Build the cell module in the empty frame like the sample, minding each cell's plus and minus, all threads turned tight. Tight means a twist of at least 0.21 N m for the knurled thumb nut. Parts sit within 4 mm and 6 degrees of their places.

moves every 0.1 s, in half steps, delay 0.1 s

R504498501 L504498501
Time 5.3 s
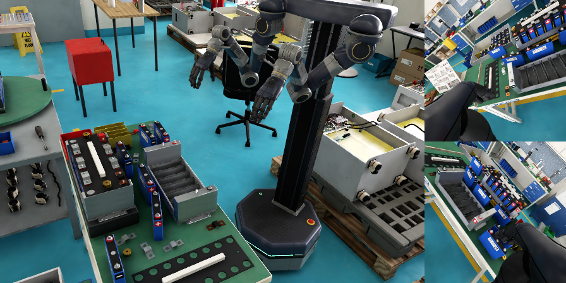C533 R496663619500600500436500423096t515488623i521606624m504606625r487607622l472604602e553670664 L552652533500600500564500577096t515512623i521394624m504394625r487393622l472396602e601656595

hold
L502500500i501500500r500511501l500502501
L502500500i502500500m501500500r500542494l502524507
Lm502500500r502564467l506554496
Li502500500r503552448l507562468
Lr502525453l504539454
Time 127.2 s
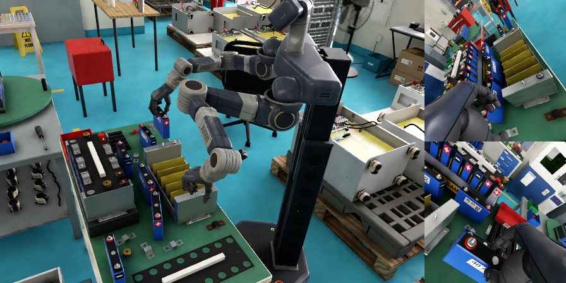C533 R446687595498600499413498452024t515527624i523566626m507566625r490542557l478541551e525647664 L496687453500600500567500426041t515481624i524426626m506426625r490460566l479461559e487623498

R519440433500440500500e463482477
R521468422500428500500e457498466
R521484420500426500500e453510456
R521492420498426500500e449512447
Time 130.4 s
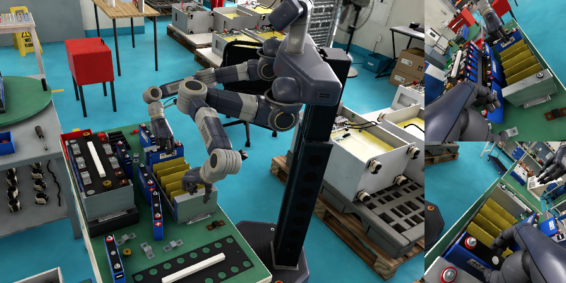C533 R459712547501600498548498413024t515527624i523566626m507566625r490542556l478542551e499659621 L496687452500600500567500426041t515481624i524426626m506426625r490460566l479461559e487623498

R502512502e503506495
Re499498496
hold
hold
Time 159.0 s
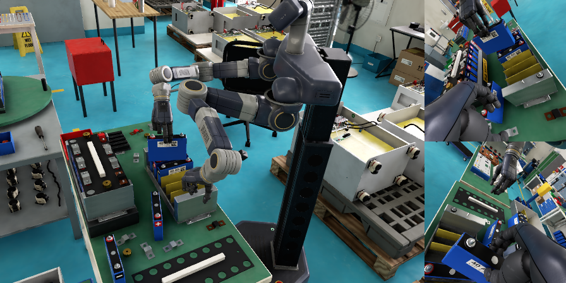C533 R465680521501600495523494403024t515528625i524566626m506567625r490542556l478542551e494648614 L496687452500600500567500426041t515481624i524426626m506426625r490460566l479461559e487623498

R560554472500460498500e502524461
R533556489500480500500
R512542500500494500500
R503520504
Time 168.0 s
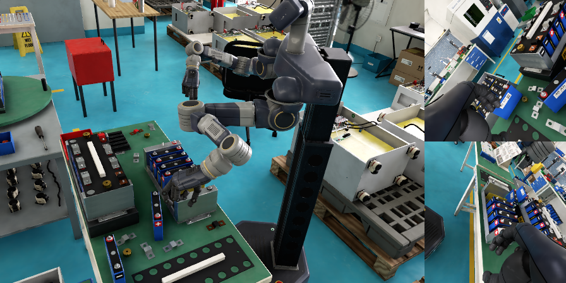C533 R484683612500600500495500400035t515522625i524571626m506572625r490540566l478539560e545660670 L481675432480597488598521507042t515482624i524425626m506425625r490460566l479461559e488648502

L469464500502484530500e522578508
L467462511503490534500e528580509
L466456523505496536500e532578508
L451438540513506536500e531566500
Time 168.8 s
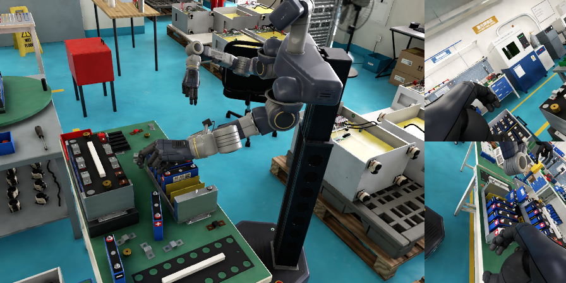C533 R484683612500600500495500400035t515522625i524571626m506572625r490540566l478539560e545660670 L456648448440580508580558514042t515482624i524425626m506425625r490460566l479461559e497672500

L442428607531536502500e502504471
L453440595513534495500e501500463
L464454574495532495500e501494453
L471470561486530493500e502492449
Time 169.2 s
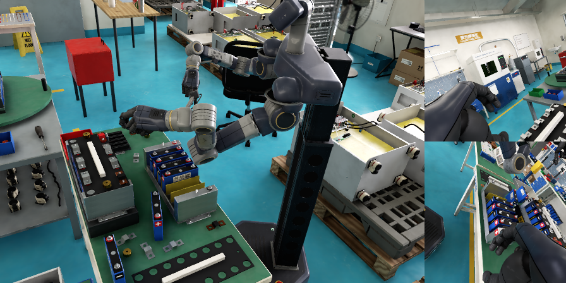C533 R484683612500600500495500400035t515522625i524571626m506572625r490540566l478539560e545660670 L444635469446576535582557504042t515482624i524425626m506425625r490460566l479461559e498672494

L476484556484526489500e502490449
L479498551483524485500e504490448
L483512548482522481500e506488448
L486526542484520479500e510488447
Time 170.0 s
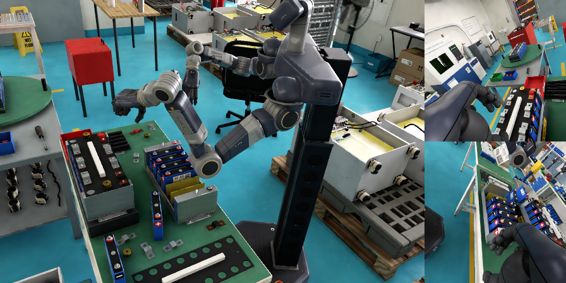C533 R484683612500600500495500400035t515522625i524571626m506572625r490540566l478539560e545660670 L437640490483595526591525466042t515482624i524425626m506425625r490460566l479461559e502667467

L517506464485472499500e537490431
L518512466487472498500e540490435
L519520470489474498500e543486439
L519528472491476496500e544490444
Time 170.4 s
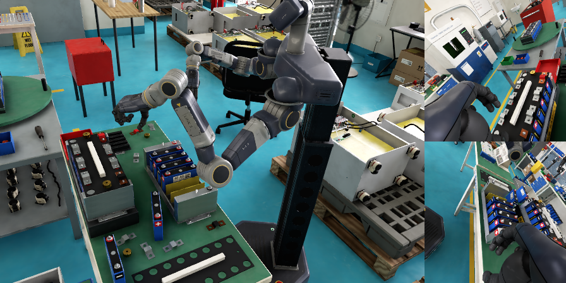C533 R484683612500600500495500400035t515522625i524571626m506572625r490540566l478539560e545660670 L440643482482598512597520484042t515482624i524425626m506425625r490460566l479461559e512664452

L522532475491478496500e543488451
L524534477493480495500e546488454
L524538479495482493500e545488459
L527542480496484493500e542490465
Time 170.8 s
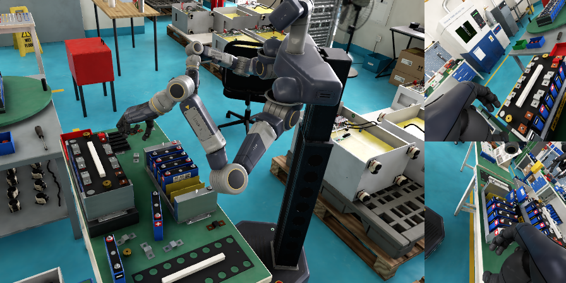C533 R484683612500600500495500400035t515522625i524571626m506572625r490540566l478539560e545660670 L444651476484599503599516499042t515482624i524425626m506425625r490460566l479461559e522662442

L525542483496484493500e541492470
L525542483496486493500e538490474
R502500500 L527540484499488494500e538492476
L528538486501488494500e537492479
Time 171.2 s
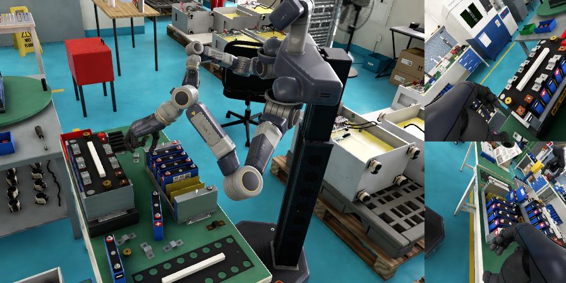C533 R484683612500600500495500400035t515522625i524571626m506572625r490540566l478539560e545660670 L449660472489599499599511509042t515482624i524425626m506425625r490460566l479461559e529660437

L524534487501490494500e531490482
L522532489501492494500e526492487
L523530491501492494500e522494489
L519524494499494496500e519494492
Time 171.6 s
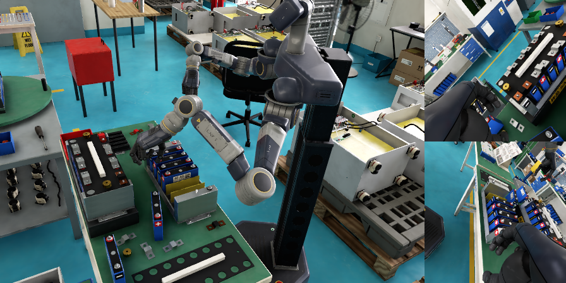C533 R484683612500600500495500400035t515522625i524571626m506572625r490540566l478539560e545660670 L455669469495600499598505518042t515482624i524425626m506425625r490460566l479461559e538659432

L517518495499494496500e515494493
L514514497501496496500e511496494
L510510498502498498500e507498496
L506504499
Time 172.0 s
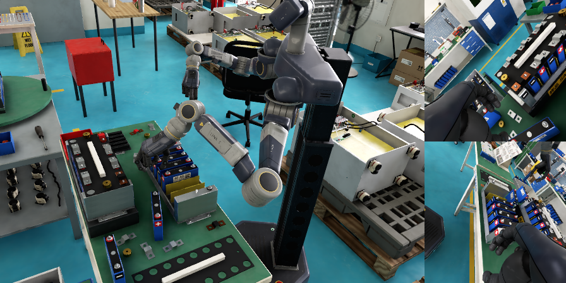C533 R484683612500600500495500400035t515522625i524571626m506572625r490540566l478539560e545660670 L458673468497600499598503521042t515482624i524425626m506425625r490460566l479461559e541658431

L504500499
hold
hold
L502522500
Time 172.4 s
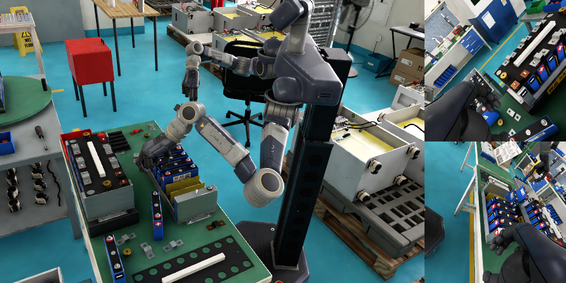C533 R484683612500600500495500400035t515522625i524571626m506572625r490540566l478539560e545660670 L459674468498600499598502522042t515482624i524425626m506425625r490460566l479461559e541658431

L502548500
L502572500
L502590500e529546515
L502596500e532546518
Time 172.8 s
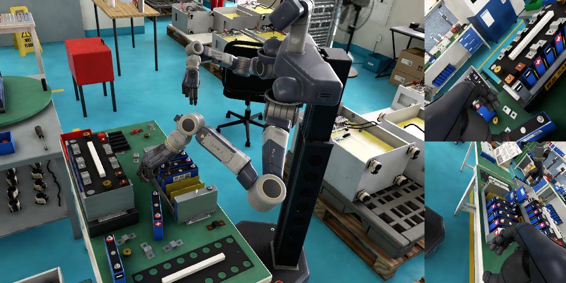C533 R484683612500600500495500400035t515522625i524571626m506572625r490540566l478539560e545660670 L459686468498600500598502522042t515482624i524425626m506425625r490460566l479461559e545665433

L502592500500498500500e529546521
L502576502
L502554502498500500500
L502528500
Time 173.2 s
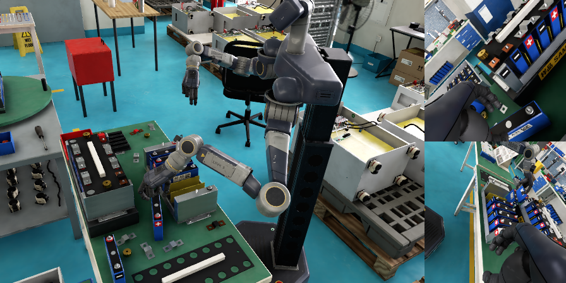C533 R484683612500600500495500400035t515522625i524571626m506572625r490540566l478539560e545660670 L458705468498600499597502523042t515482624i524425626m506425625r490460566l479461559e551674437

hold
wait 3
L502498500
L502498498
hold
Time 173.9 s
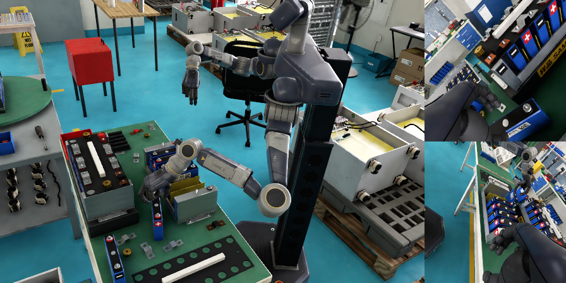C533 R484683612500600500495500400035t515522625i524571626m506572625r490540566l478539560e545660670 L458707468498600499597502522042t515482624i524425626m506425625r490460566l479461559e553676438

hold
hold
L502522502
L502542502502500500500
L502544500
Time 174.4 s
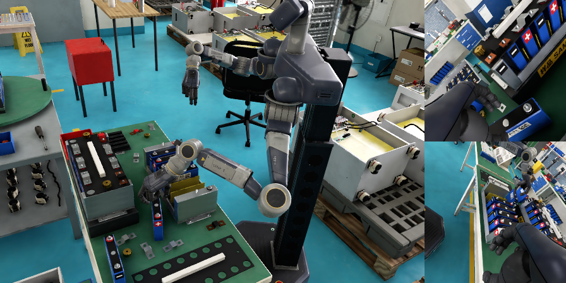C533 R484683612500600500495500400035t515522625i524571626m506572625r490540566l478539560e545660670 L458709468498600499597502522042t515482624i524425626m506425625r490460566l479461559e553677438

L502536500
L502520500e505504503
hold
L502498500
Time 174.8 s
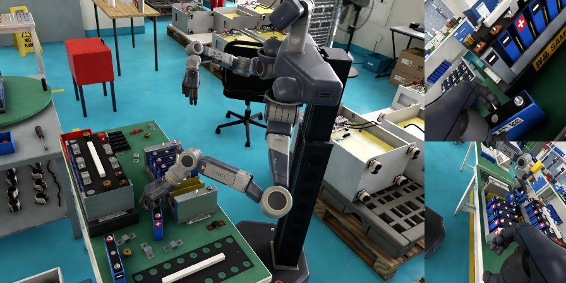C533 R484683612500600500495500400035t515522625i524571626m506572625r490540566l478539560e545660670 L458717468498600500597502522042t515482624i524425626m506425625r490460566l479461559e555680440

hold
Lt500496500i500505500m500504500
Lt500495500m500505500
Li500506500m500505500
Lt500496500i500506500m500505500
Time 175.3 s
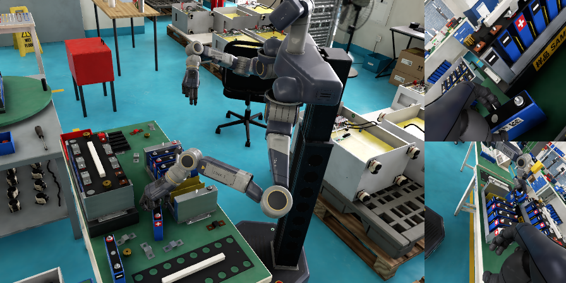C533 R484683612500600500495500400035t515522625i524571626m506572625r490540566l478539560e545660670 L458717468498600499597502523036t515479624i524428626m506428625r490460566l479461559e555680440

Lt500497500i500506500m500505500
Lt500497500i500506500m500505500
Lt500497501i500501500m500501500
Lt500495499i499505499m500503499r500500499
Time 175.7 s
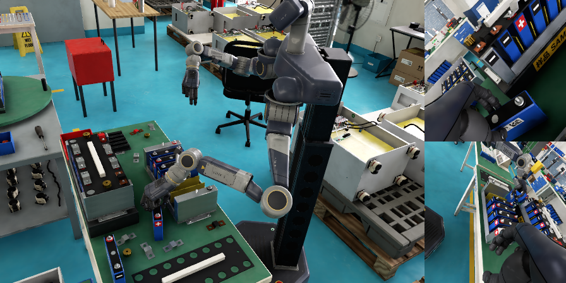C533 R484683612500600500495500400035t515522625i524571626m506572625r490540566l478539560e545660670 L458717468498600499597502523028t515475625i524433626m506433626r490460566l479461559e555680440

Lt501482495i499511497m500509497r500500497l500500498
Lt503471489i498518494m499515493
L502496500t503469488i498519493m499516493r500500497l500500497
L502478500t503468488i497520493m499518493r500500497
L502456500r500500497l501499498
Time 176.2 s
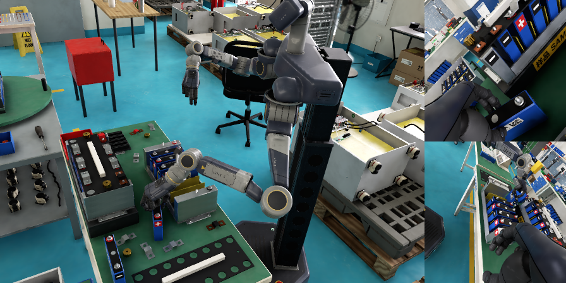C533 R484683612500600500495500400035t515522625i524571626m506572625r490540566l478539560e545660670 L459717468499600500597501523025t515473624i524435626m506434625r490460563l479461557e555680440

L502440502500502502500t504467487r500500497l501499498
L505436503m499516493r500500497l501499498
L502456502
L502480502r500499497l500500498e493490493
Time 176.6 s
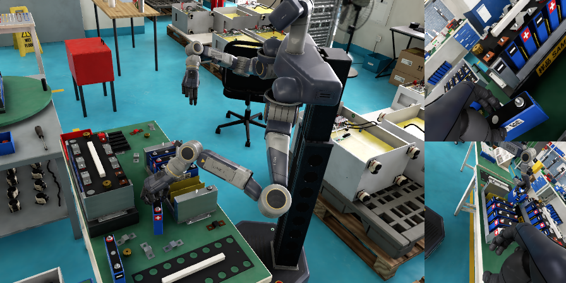C533 R484683612500600500495500400035t515522625i524571626m506572625r490540566l478539560e545660670 L459706468498600500598502522024t515474624i524435626m506435626r490460560l479460554e552676438

Le497494496
hold
L502490500r499499498l500499499
L502466500
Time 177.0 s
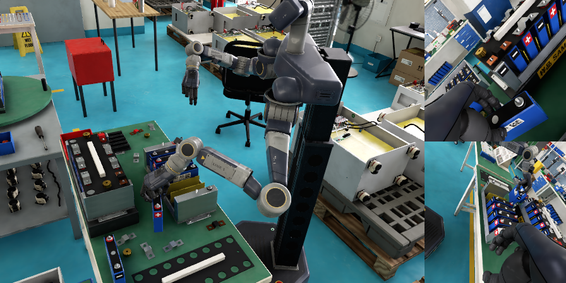C533 R484683612500600500495500400035t515522625i524571626m506572625r490540566l478539560e545660670 L459706468499600500598502522024t515474624i524435626m506435626r490459557l479460552e553675437

L505436503500502500500
L515406513500514500500r500498499l500499499e480454473
L527392525500532500500e488442468
L544414538498552500500e508458476
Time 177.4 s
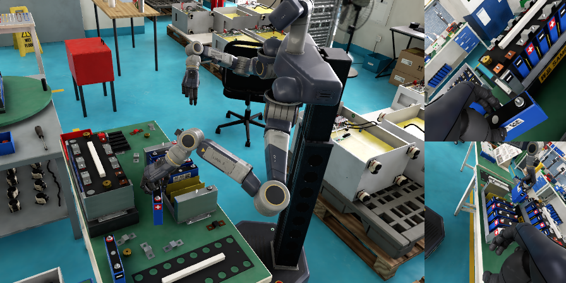C533 R484683612500600500495500400035t515522625i524571626m506572625r490540566l478539560e545660670 L459694469498600500598502517024t515474624i524435626m506435626r490458556l478458551e550670434

L557448550498568500500e524482487
L562478555500576498500e529498492
L562494557500576498500e526508497
L560504557500576500500e519512502
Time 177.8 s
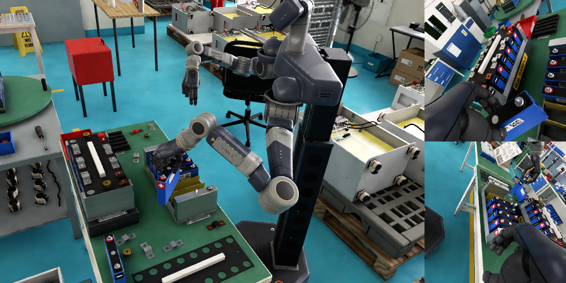C533 R484683612500600500495500400035t515522625i524571626m506572625r490540566l478539560e545660670 L471682479499600499595501470024t515474624i524435626m505435626r490457556l478458551e554665431

L560512555500576500500e511514506
L557522550500570500500e506520509
L549532543500560500500e504522509
L532540528500538500500e506522511
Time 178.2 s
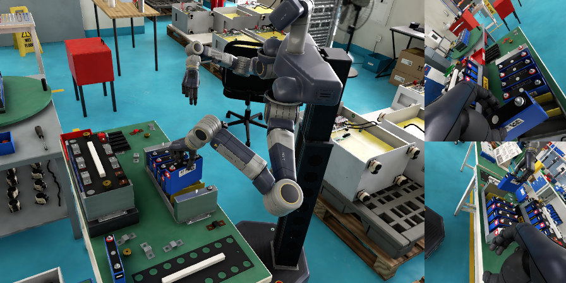C533 R484683612500600500495500400035t515522625i524571626m506572625r490540566l478539560e545660670 L484687492498600499560501420024t515474624i524435626m506435626r490457556l478458551e558670433

L515538513500516500500e511522512
L505522505e505512507
Le500502500
hold
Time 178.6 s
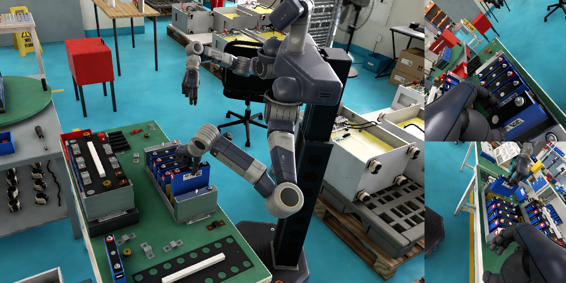C533 R484683612500600500495500400035t515522625i524571626m506572625r490540566l478539560e545660670 L487694495497600500549501413024t515474624i524435626m505435626r490457556l478458551e560673435

hold
hold
L504518501500502498500
L506542501
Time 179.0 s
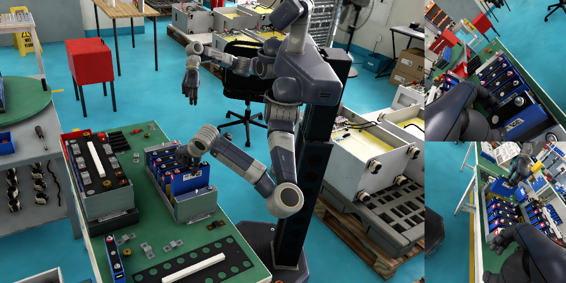C533 R484683612500600500495500400035t515522625i524571626m506572625r490540566l478539560e545660670 L487695495498600500549501413024t515474624i524435626m505435626r490457556l478458551e560674436

L504550499
L504546499
L504540501498502500500e512514510
L502534502e509510506
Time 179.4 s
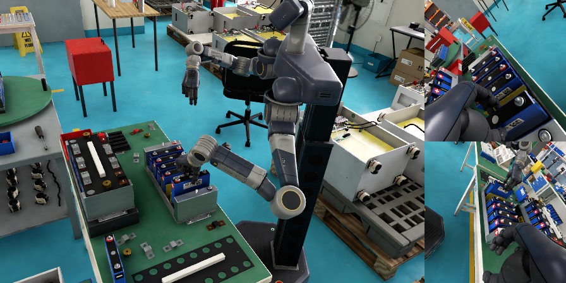C533 R484683612500600500495500400035t515522625i524571626m506572625r490540566l478539560e545660670 L488707495499600500549500413024t515474624i524435626m505435626r490457556l478458551e565679439

L502530500e510510508
L504526501e510510508
L504512501e505506503
hold
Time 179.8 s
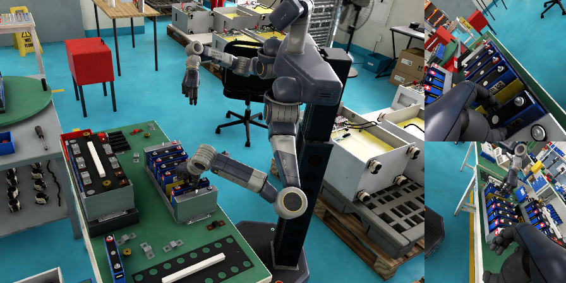C533 R484683612500600500495500400035t515522625i524571626m506572625r490540566l478539560e545660670 L488715495498600499548500412024t515474624i524435626m505435626r490457556l478458551e567682441

L502494500
hold
L502500500t502474491i498514496m500512495
Lt500491498i499505499m500504499
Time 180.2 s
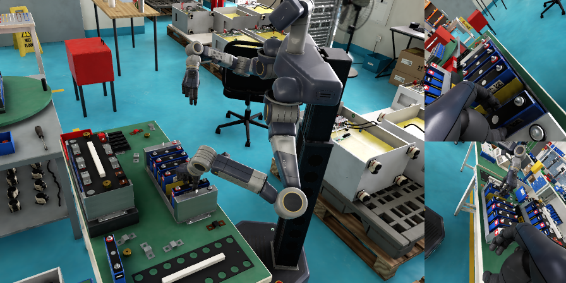C533 R484683612500600500495500400035t515522625i524571626m506572625r490540566l478539560e545660670 L488715495499600499548500412024t515474624i524435626m505435626r490457556l478458551e567682441

Lt500501500i500499500m500499500
Lt500502500i500498500m500498500
Lt500503500i500497500m500497500
Lt500505500i500496500m500496500
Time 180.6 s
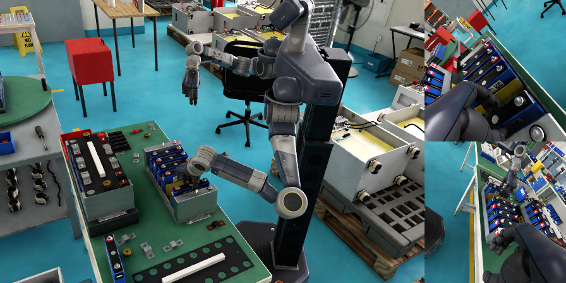C533 R484683612500600500495500400035t515522625i524571626m506572625r490540566l478539560e545660670 L487715495498600499548500412028t515475624i524433626m506433626r490457556l478458551e567681441

Lt500506500i500494499m500495499r500502504l501502503
Li500496499m500497499l500501503
Lt500507500r500502507l500501504
L504500497i500501500r500500504l500501502
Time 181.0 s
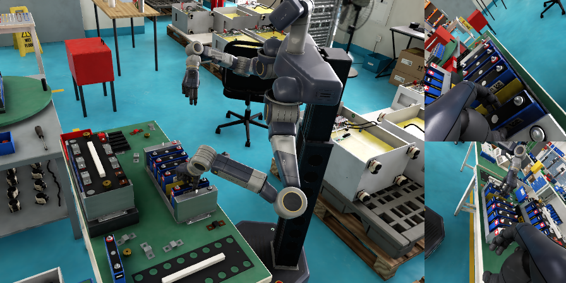C533 R484683612500600500495500400035t515522625i524571626m506572625r490540566l478539560e545660670 L487715495498600499548500412033t515476624i524427625m506428625r490459559l478459553e566681441

L504496497i500501500r500500503l501503504
L503478495t500507500m501500500r500500502l501502503
L500458490502496502500t500507501r500500502l501501503
L484442471502484502500r500500502
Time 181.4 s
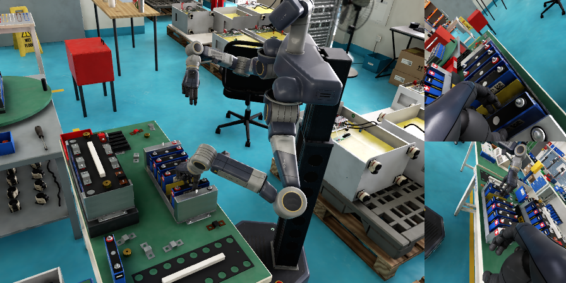C533 R484683612500600500495500400035t515522625i524571626m506572625r490540566l478539560e545660670 L487711495498600499548500412037t515479624i524428625m506428625r490459563l479462557e566680440

L467434447502472502500t500500501r500500502e485470476
L448454423504458501500t500496500l500500501e492476481
L436482405504448501500r500501501e498488492
L432496395503442504500e498496498
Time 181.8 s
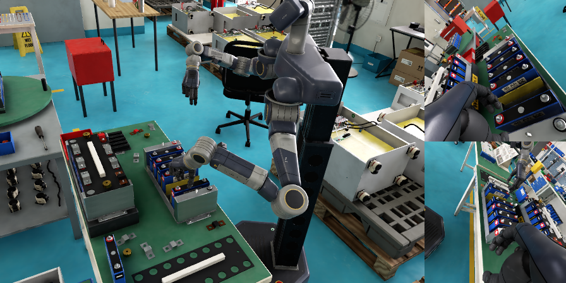C533 R484683612500600500495500400035t515522625i524571626m506572625r490540566l478539560e544660670 L478700481497600501569502428038t515481625i524428625m507428625r490459566l479462559e564676437

L432500395503442504500t500498500e492498500
L430502395503442504500t500499500e483496497
L430504395501442506500e477494496
L430504395501442506500e471492496
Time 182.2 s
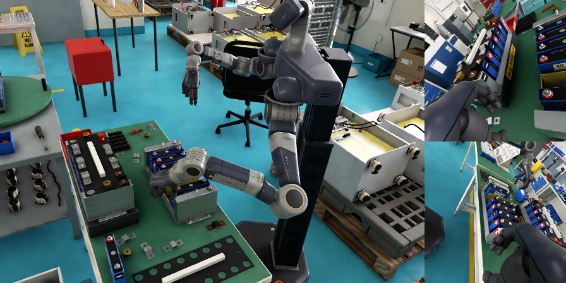C533 R484683612500600500495500400035t515522625i524571626m506572625r490540566l478539560e545660670 L464700461496600502591505460036t515479625i524428625m507428625r490460566l479462559e562675436

L430502395499442506500e462490495
L430502395499442506500e455488497
L431504397499442504500e447486498
L434508401499444504500e441484501
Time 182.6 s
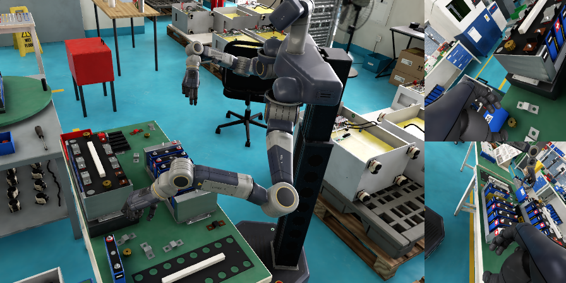C533 R484683612500600500495500400035t515522625i524571626m506572625r490540566l478539560e545660670 L449701437491600500600509503036t515478625i524428625m507428625r490460566l479462559e554672435

L439512408497448507500e442484503
L457522435497462505500
L477528464496478503500
L493520485
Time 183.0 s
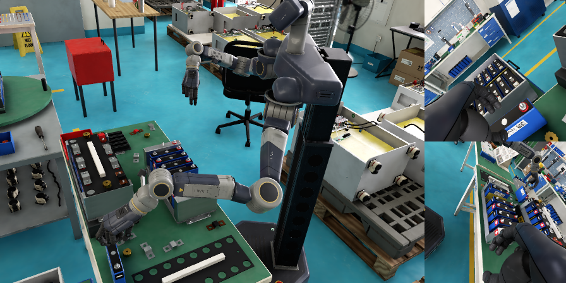C533 R484683612500600500495500400035t515522625i524571626m506572625r490540566l478539560e545660670 L435705417489599496591511540036t515478625i524428625m507428625r490460566l479462559e542670436

L501508496498498500500
L502500502
hold
hold
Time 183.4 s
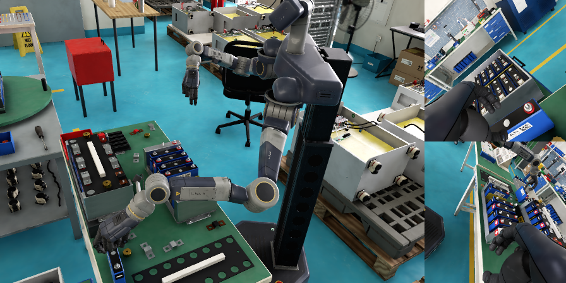C533 R484683612500600500495500400035t515522625i524571626m506572625r490540566l478539560e545660670 L434707415489599495590512542036t515478625i524428625m507428625r490460566l479462559e541670436

hold
L500518502t500503500i500496500m500497500
L498538500500498500500
L498542500
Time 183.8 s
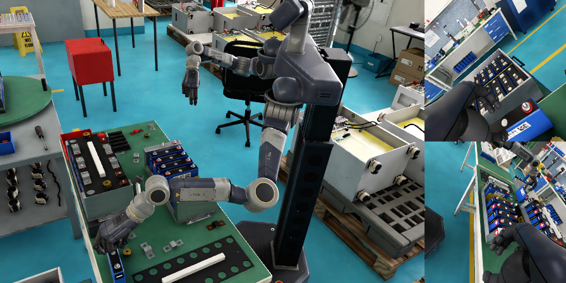C533 R484683612500600500495500400035t515522625i524571626m506572625r490540566l478539560e545660670 L434711416489599495590512543040t515480625i524425625m507426625r490460566l479462559e541672438

L500532502
L502518502
hold
hold
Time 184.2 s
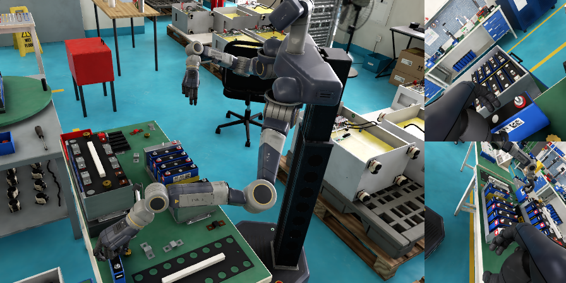C533 R484683612500600500495500400035t515522625i524571626m506572625r490540566l478539560e545660670 L433716416489599495589512543042t515481625i524424625m507425625r490460566l479462559e541674439

hold
L502498500t500494500i500505500m500505500
hold
Lt500494500
Lt500495500i500505500m500505500
